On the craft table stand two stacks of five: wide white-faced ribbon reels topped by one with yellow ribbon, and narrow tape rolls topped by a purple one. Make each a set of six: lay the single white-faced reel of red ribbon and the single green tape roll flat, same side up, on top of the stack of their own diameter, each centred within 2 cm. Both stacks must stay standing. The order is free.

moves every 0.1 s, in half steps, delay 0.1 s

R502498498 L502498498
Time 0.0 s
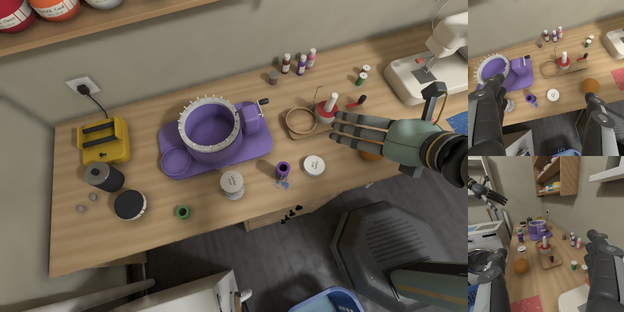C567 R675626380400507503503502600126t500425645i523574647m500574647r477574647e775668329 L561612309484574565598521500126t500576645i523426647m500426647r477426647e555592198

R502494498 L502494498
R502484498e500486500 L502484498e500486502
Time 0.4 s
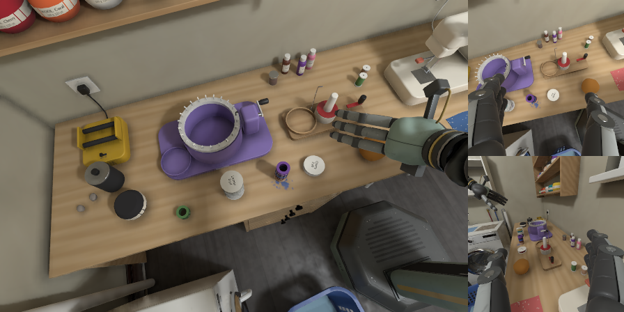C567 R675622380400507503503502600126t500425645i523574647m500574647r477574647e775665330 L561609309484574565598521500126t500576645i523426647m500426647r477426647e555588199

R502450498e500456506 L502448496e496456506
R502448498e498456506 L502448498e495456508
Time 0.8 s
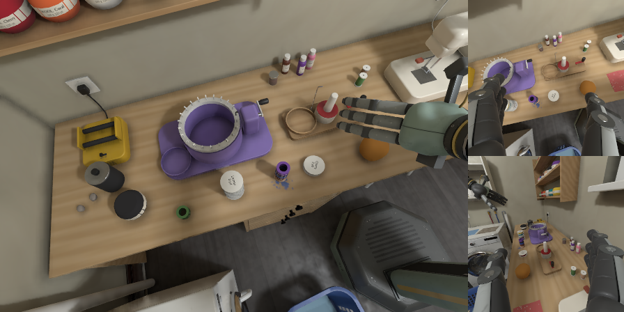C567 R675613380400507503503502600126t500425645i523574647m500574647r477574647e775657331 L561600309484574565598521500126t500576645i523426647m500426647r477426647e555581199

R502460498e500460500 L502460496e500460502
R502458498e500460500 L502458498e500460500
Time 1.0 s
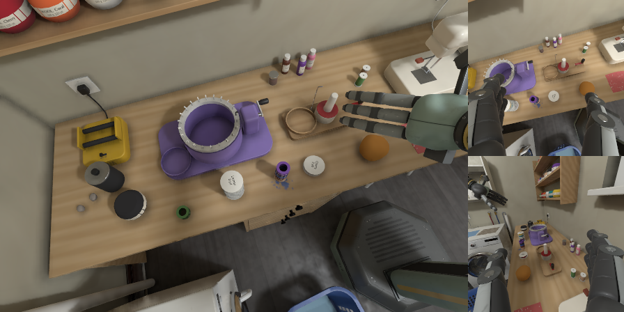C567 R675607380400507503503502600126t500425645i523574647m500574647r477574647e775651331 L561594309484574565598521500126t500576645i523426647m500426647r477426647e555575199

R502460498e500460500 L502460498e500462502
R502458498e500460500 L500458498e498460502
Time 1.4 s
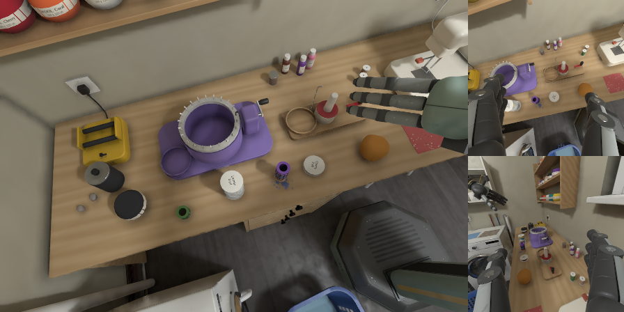C567 R675600380400507503503502600126t500425645i523574647m500574647r477574647e775644331 L561586309484574565598521500126t500576645i523426647m500426647r477426647e555568199

R502464498e500462498 L502464498e500462498
R502472498e501466492 L502472498e502464494
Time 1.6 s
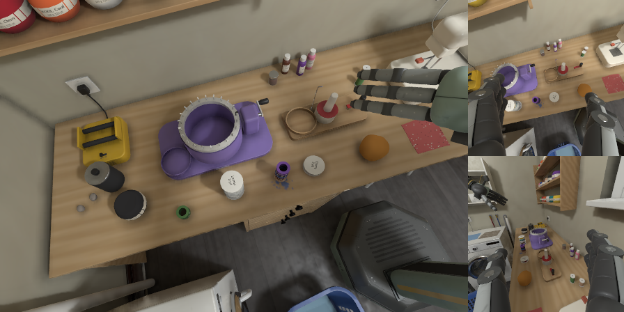C567 R675596380400507503503502600126t500425645i523574647m500574647r477574647e775640331 L561582309484574565598521500126t500576645i523426647m500426647r477426647e555564199

R502486498e498480494 L502484498
hold
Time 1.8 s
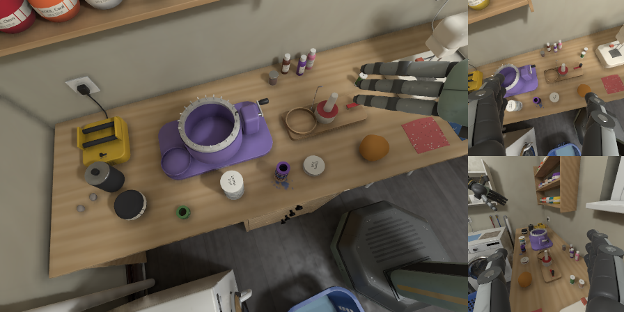C567 R675593380400507503503501600126t500425645i523574647m500574647r477574647e775635329 L561580309484574565598521500126t500576645i523426647m500426647r477426647e555559198

hold
L502498498
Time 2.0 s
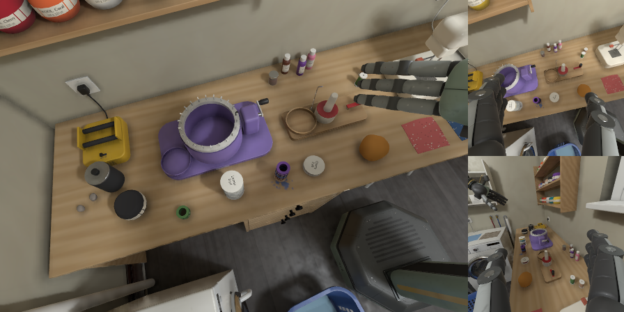C567 R675593380400507503503502600126t500425645i523574647m500574647r477574647e775635329 L561580309484574565598521500126t500576645i523426647m500426647r477426647e555559198

hold
L502498498t500499500i500501500m500501500r500501500
L494510506t500495500i500505500m500505500r500505500e476528526
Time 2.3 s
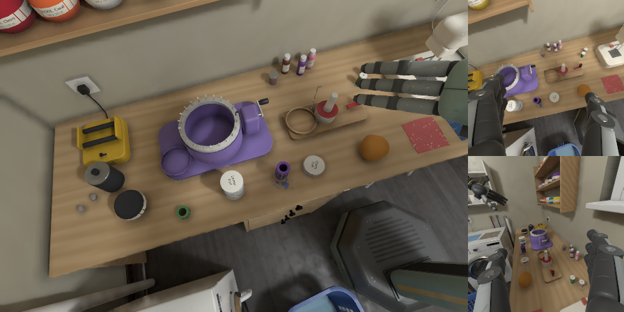C567 R675593381400507503503502600126t500425645i523574647m500574647r477574647e775635329 L561580309484574565598521500126t500576645i523426647m500426647r477426647e555559198

L485528517t500492500i500508500m500508500r500508500
L471548534t500490500i500510500m500510500r500510500e498498504
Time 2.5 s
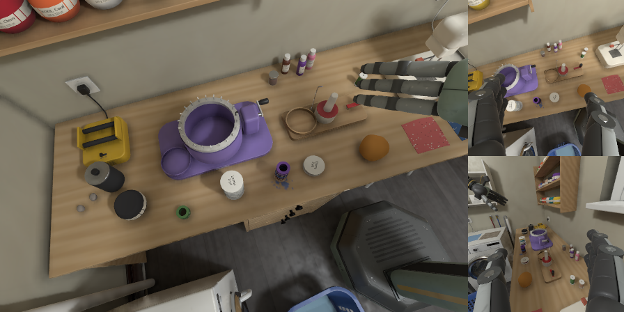C567 R675593380400507503503502600126t500425645i523574647m500574647r477574647e775636329 L560582310484574566598521500126t500573645i523429647m500429647r477429647e553563201

R500498498 L463562541t500490500i500510500m500510500r500510500e511474491
L462572543t500491500i500510500m500510500r500510500e502482502
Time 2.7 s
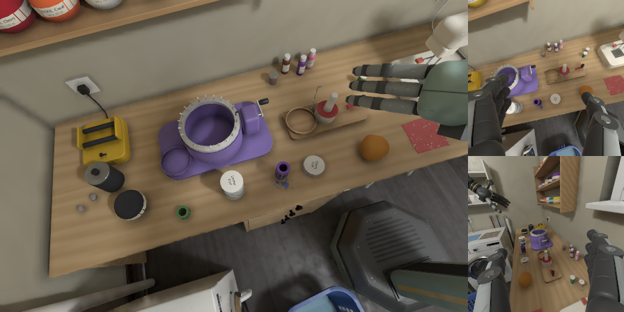C567 R674593381400507503503502600126t500425645i523574647m500574647r477574647e775635329 L556588314484574565598521500113t500567645i523436647m500436647r477436647e554560200

L465578541t500493500i500504500m500504500r500504500e491500515
L467586540502498502500t500494500i500504500m500504500r500504500
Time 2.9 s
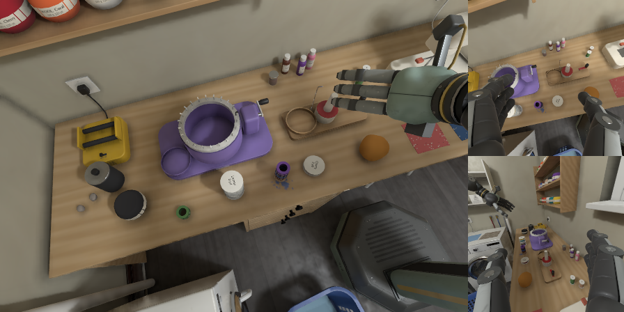C567 R675593380400507503503502600126t500425645i523574647m500574647r477574647e775636329 L552596319484574565598521500102t500562646i523442647m500442647r477442647e553560202

L471592536502494502500t500499500i500501500m500501500r500501500
L480598530502488500500t500497501i500506500m500506500r500506500
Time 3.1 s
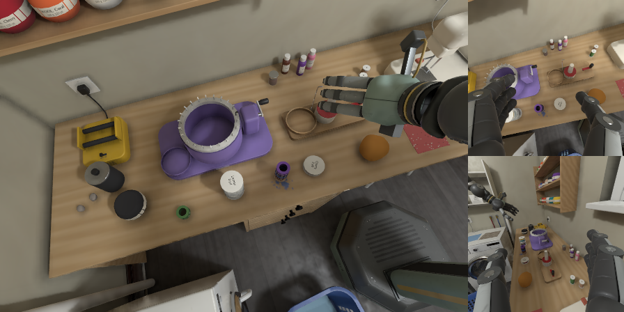C567 R675593380400507503503502600126t500425645i523574647m500574647r477574647e775636330 L549606324483574565598521501098t500559646i523443647m500443647r477443647e551560204

L488602523502480500500t500502499i500501500m500501500r500501500
L501602512502472498500t500499499i500502500m500502500r500502500
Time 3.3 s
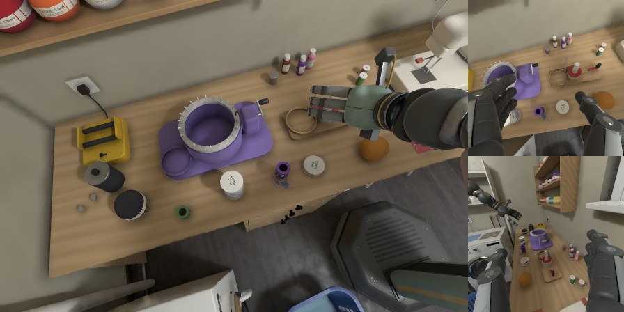C567 R674593380400507503503502600126t500425645i523574647m500574647r477574647e775636330 L546617327480574565598521506096t500558646i523445647m500445647r477445647e549561208

L510604505504468498500t500497500i500502500m500502500r500502500
L518606497504466500500t500487500i500507500m500507500r500507500
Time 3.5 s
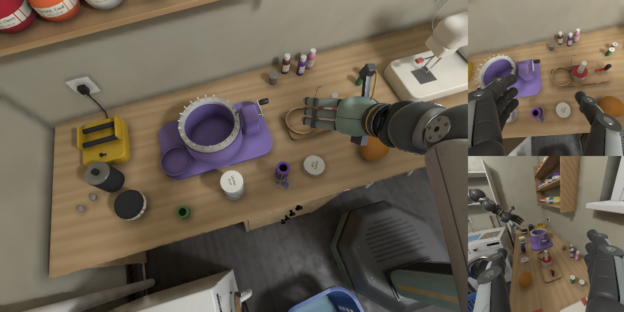C567 R674593380400507503503502600126t500425645i523574647m500574647r477574647e775636329 L546625328476574563597520514096t500559645i523445647m500445647r477445647e548562210

L523602490502466500500t500498500i500500499m500500499r500500499
L531602484502464498500i500498500m500498500r500498500
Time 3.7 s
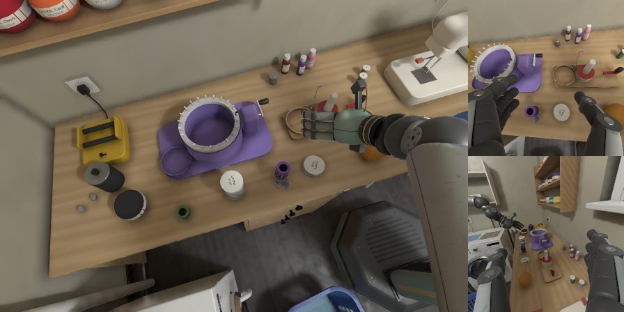C567 R675593380400507503503502600126t500425645i523574647m500574647r477574647e775636329 L547636328468573561595520526090t500555646i523448647m500448647r477448647e545564215

L534598481504464498500
L536592477502468498500
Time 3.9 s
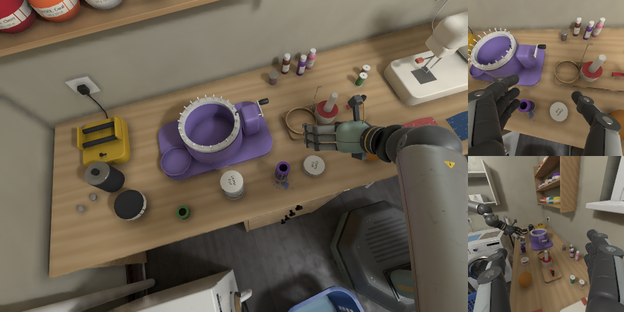C567 R675593380400507503503502600126t500425645i523574647m500574647r477574647e775636329 L551650326459573555589518542090t500554645i523447647m500447647r477447647e541571226

L532582476502474500500
L530570480502480500500
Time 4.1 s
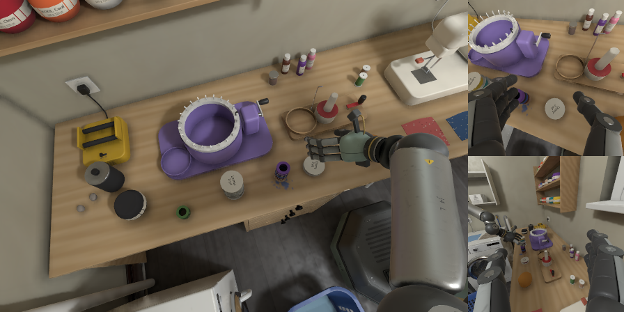C567 R675593380400507503503502600126t500425645i523574647m500574647r477574647e775636329 L555660324454573551584517551092t500555645i523446647m500446647r477446647e539577232

L523560484502484500500
L515540489500490500500
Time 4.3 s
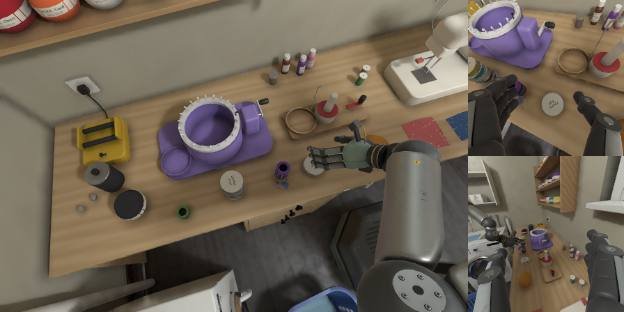C567 R675593380400507503503502600126t500425645i523574647m500574647r477574647e775636329 L558667322451572548580517557093t500556645i523446647m500446647r477446647e539582236

L511528489500494500500
L506514494
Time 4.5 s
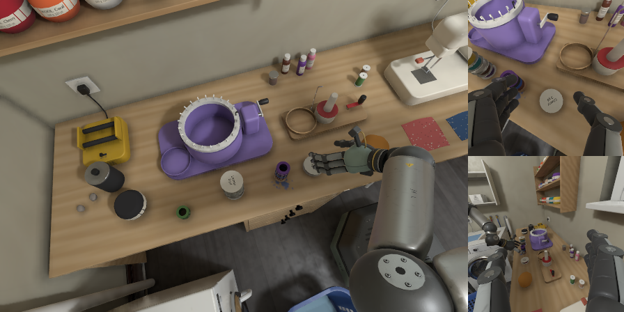C567 R675593380400507503503502600126t500425645i523574647m500574647r477574647e775636329 L559671321449572547578517560093t500556645i523446647m500446647r477446647e539584238

L504508494500498500500
hold
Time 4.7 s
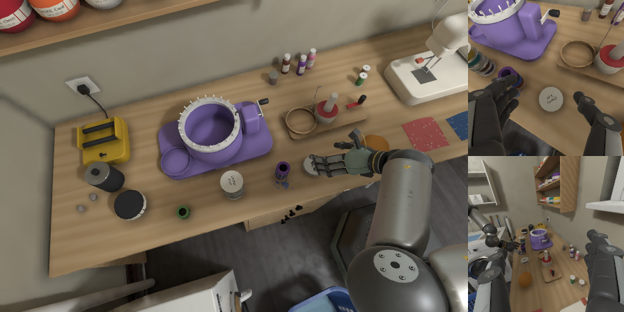C567 R675593380400507503503502600126t500425645i523574647m500574647r477574647e775636329 L560673320448572546578517561093t500556645i523446647m500446647r477446647e539584238

L502500498
hold
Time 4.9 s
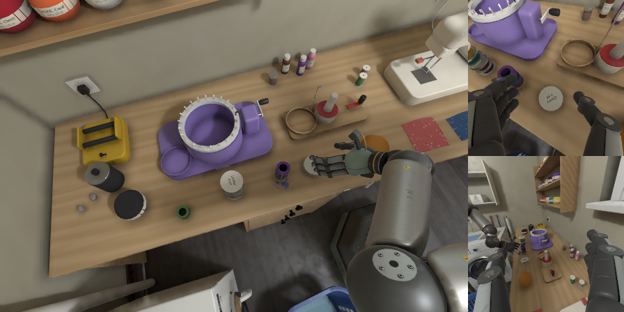C567 R675593380400507503503502600126t500425645i523574647m500574647r477574647e775636329 L560673320448572546577517561093t500556645i523446647m500446647r477446647e539585238

hold
hold
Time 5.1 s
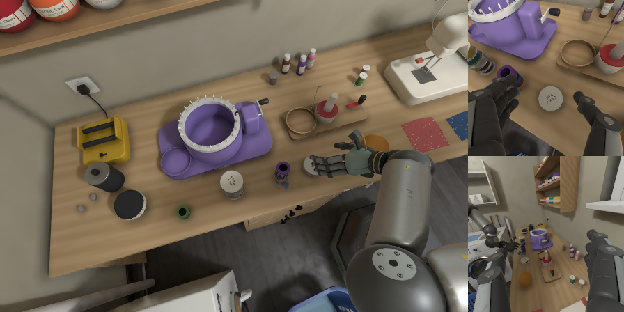C567 R675593380400507503503502600126t500425645i523574647m500574647r477574647e775636329 L560673320448572546577517561093t500556645i523446647m500446647r477446647e539585238

hold
hold
L502498496
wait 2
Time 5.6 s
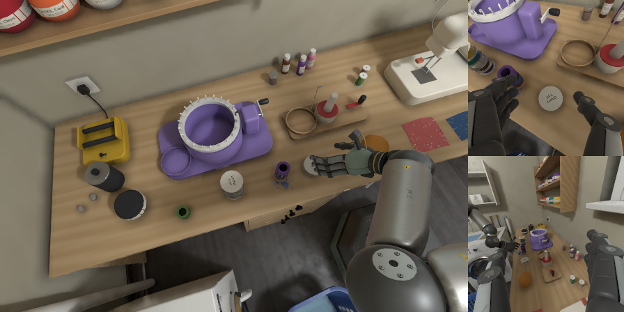C567 R675593380400507503503502600126t500425645i523574647m500574647r477574647e775636329 L560673320448572546577517561093t500556645i523446647m500446647r477446647e539584238

hold
L500518502500498500500
L498540506502496500500
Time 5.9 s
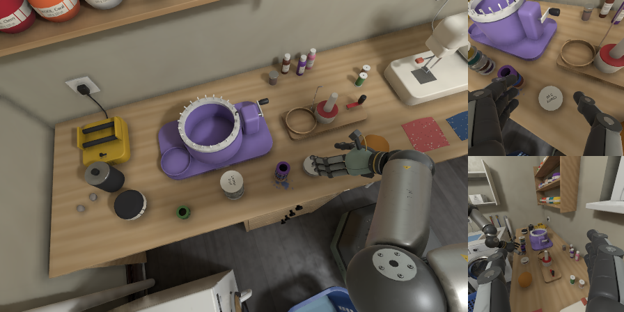C567 R675593380400507503503502600126t500425645i523574647m500574647r477574647e775636329 L560673320448572546577517561093t500556645i523446647m500446647r477446647e539584238

L493562508502492500500
L491572509502490500500
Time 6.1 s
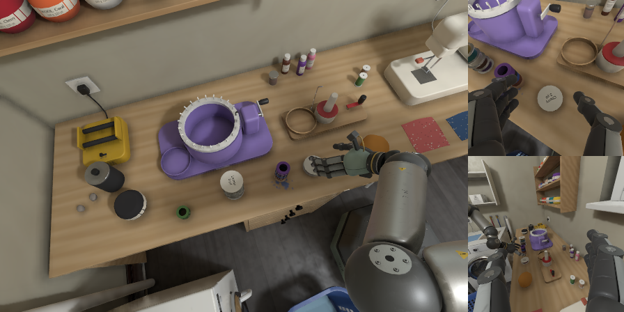C567 R675593380400507503503502600126t500425645i523574647m500574647r477574647e775636329 L560678321448573545576516562093t500556645i523446647m500446647r477446647e539586240

L493574509502492500500e504534556
L493566509502494500500e505528563
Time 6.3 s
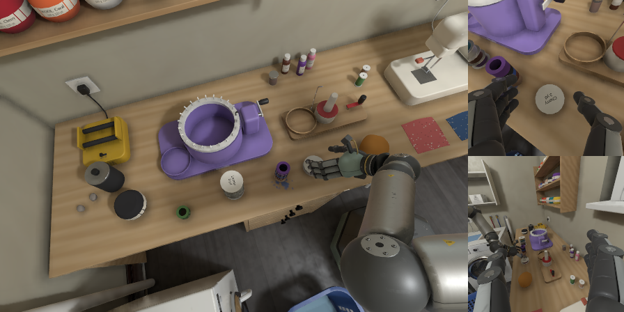C567 R675593380400507503503502600126t500425645i523574647m500574647r477574647e775636329 L559686322446573543574516565093t500556645i523446647m500446647r477446647e539591243

L493554508e504518552
L498542502e505516537
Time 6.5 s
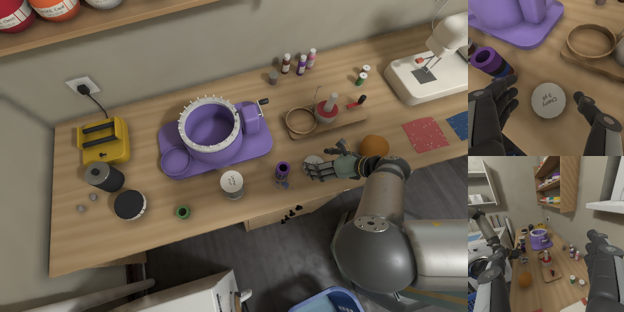C567 R675593380400507503503502600126t500425645i523574647m500574647r477574647e775636329 L557695324445572542572516568093t500556645i523446647m500446647r477446647e540594252

L498528500500500500500
L500518498
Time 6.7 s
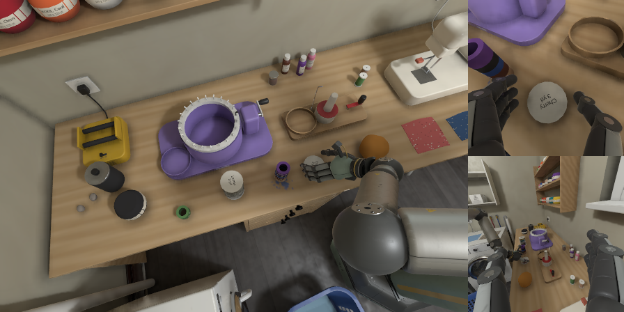C567 R675593381400507503503502600126t500425645i523574647m500574647r477574647e775635329 L557699324445572542572516568093t500556645i523446647m500446647r477446647e541595255

L500512498
L502506498
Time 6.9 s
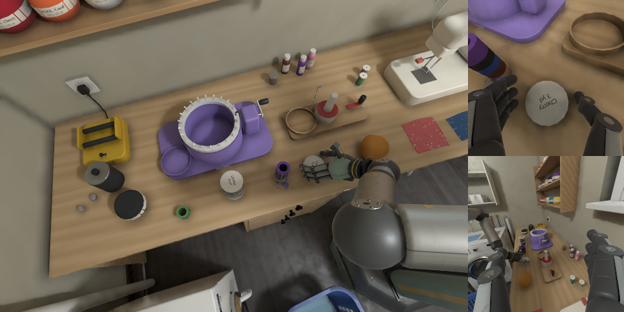C567 R675593380400507503503502600126t500425645i523574647m500574647r477574647e775636329 L557700324445572542572516568093t500556645i523446647m500446647r477446647e541596255

hold
hold
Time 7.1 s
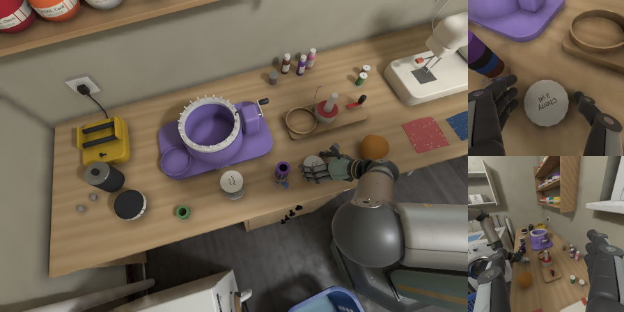C567 R675593380400507503503502600126t500425645i523574647m500574647r477574647e775636329 L557701324445572542572516568093t500556645i523446647m500446647r477446647e541596256

hold
Lt500496500i500503500m500503500r500503500
Lt500492500i500507500m500507500r500507500
Lt500489500i500510500m500510500r500510500
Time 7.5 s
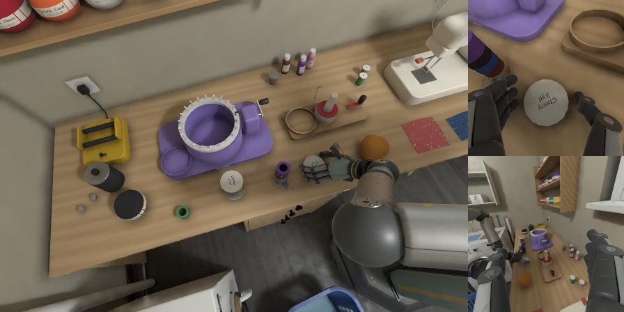C567 R675593380400507503503502600126t500425645i523574647m500574647r477574647e775636329 L557701324445572542572516568087t500553645i523448647m500448647r477448647e541596256

Lt500491500i500511500m500511500r500511500
Lt500493500i500505500m500505500r500505500
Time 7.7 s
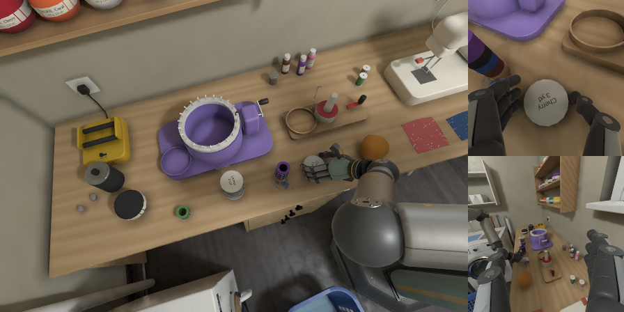C567 R675593380400507503503502600126t500425645i523574647m500574647r477574647e775636329 L557701324445572542572516568078t500548645i523453647m500453647r477453647e541596256

Li500505500m500505500r500505500
Lt500505500i500501500m500501500r500501500
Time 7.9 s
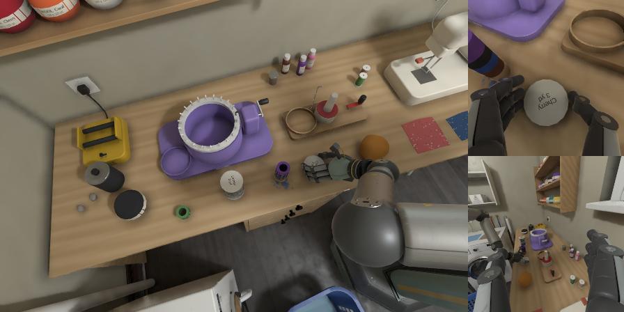C567 R675593380400507503503502600126t500425645i523574647m500574647r477574647e775636329 L557701324445572542572516568071t500545645i523457647m500457647r477457647e541596256

Lt500501500i500503500m500503500r500504500
Lt500496500i500504500m500504500r500505500
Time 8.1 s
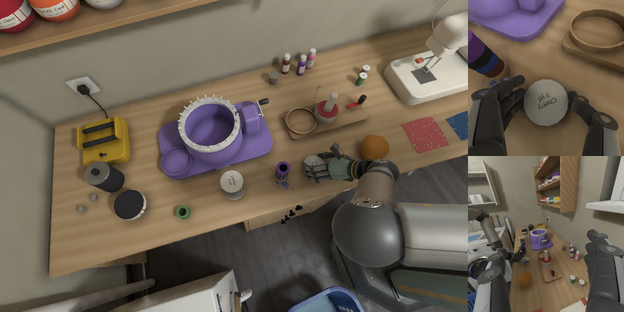C567 R675593380400507503503502600126t500425645i523574647m500574647r477574647e775636329 L557701324445572542572516568071t500547645i523458647m500458647r477458647e541596256

Lt500490499i500508499m500508499r500508499
L500492496t500490499i500508499m500508499r500508499
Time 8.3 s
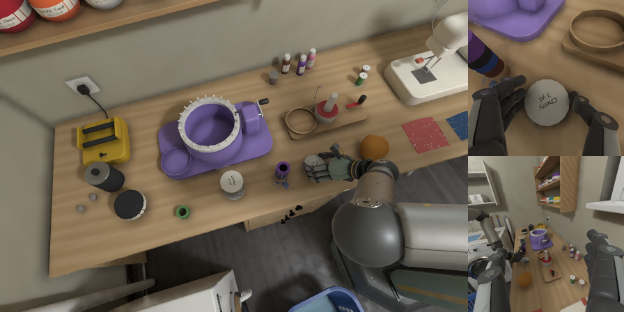C567 R675593380400507503503502600126t500425645i523574647m500574647r477574647e775636329 L557701324445572542572516568068t500546645i523460647m500460647r477459647e541596256

L502480496t500490499i500507499m500507499r500510499
L506464494i500505500m500505500r500511499
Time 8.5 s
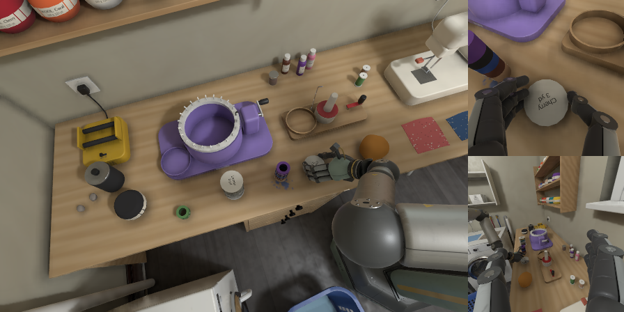C567 R675593380400507503503502600126t500425645i523574647m500574647r477574647e775636329 L557700324445572542572516568059t500543645i523466646m500466646r477458647e541595255

L509446493t500494499i500502500m500502500r500510499
L503434488t500497500i500500501m500500501r500509500
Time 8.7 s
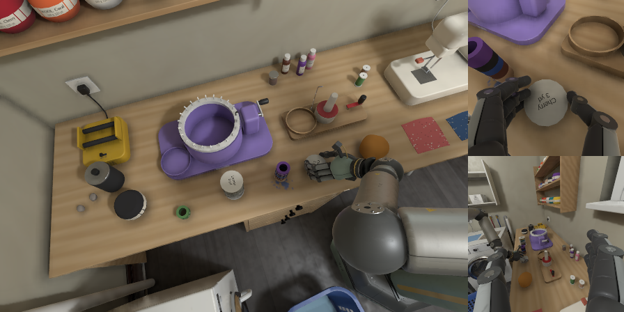C567 R675593380400507503503502600126t500425645i523574647m500574647r477574647e775636329 L558696323445572542572516568057t500543645i523468646m500468646r477459647e540595254

L497432484t500498500i500498501m500498501r500508500
L491432481t500499500
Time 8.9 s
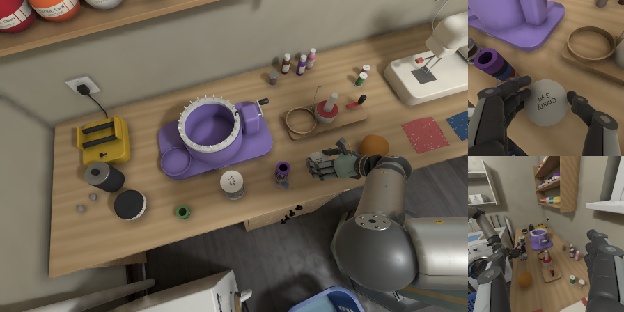C567 R675593380400507503503502600126t500425645i523574647m500574647r477574647e775636329 L557687322445572542572516567059t500544645i523467646m500467646r477459647e539590246

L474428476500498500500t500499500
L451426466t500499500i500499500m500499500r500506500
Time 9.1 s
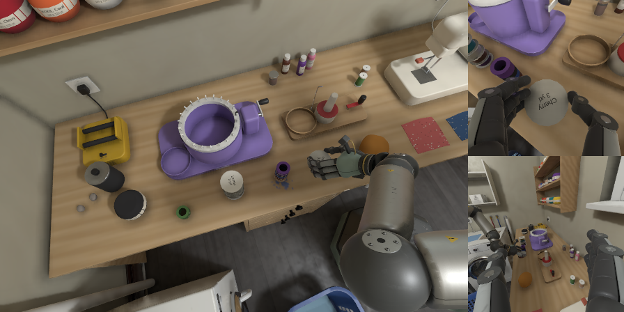C567 R675593380400507503503502600126t500425645i523574647m500574647r477574647e775636329 L555679320445572542572515568061t500545645i523467647m500467647r477460647e539585241

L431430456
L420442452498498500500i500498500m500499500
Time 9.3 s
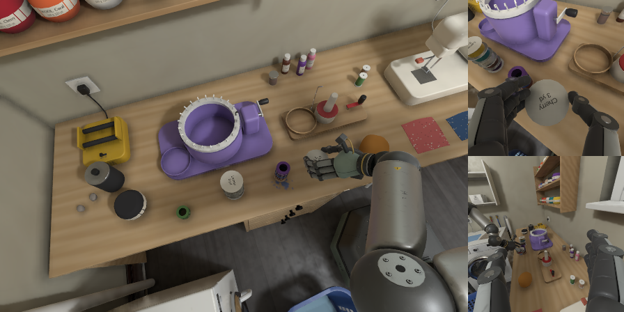C567 R675593381400507503503502600126t500425645i523574647m500574647r477574647e775636329 L548671316445572541572516568061t500545645i523466647m500466647r477461647e539578232

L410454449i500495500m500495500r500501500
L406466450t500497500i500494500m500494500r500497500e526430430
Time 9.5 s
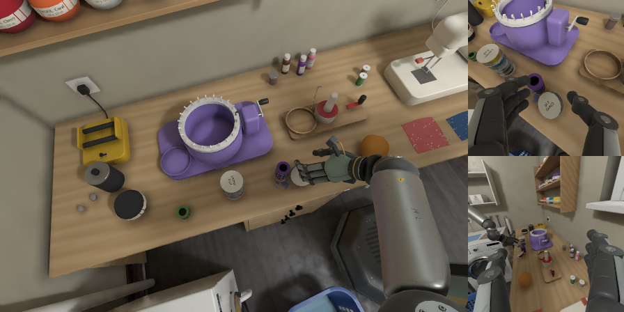C567 R675593380400507503503502600126t500425645i523574647m500574647r477574647e775636329 L538666311444573541571516569061t500544645i523465647m500465647r477464647e542570222

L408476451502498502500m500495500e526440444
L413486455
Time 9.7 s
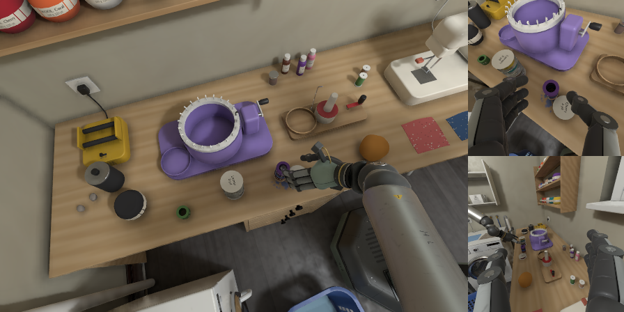C567 R675593380400507503503502600126t500425645i523574647m500574647r477574647e775636329 L530664307444573540571516569063t500543645i523462647m500462647r477462647e543566218

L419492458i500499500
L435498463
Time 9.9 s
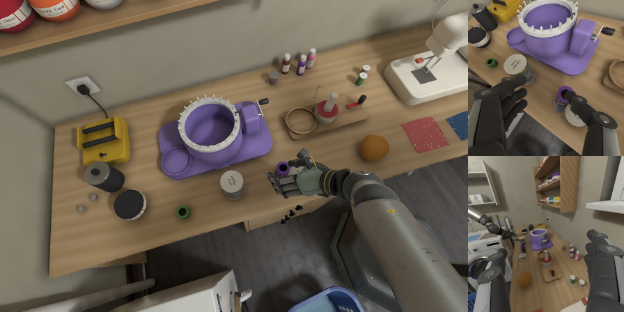C567 R675593380400507503503502600126t500425645i523574647m500574647r477574647e775635329 L518663301444572540570516569064t500542645i523461647m500461647r477461647e547559212

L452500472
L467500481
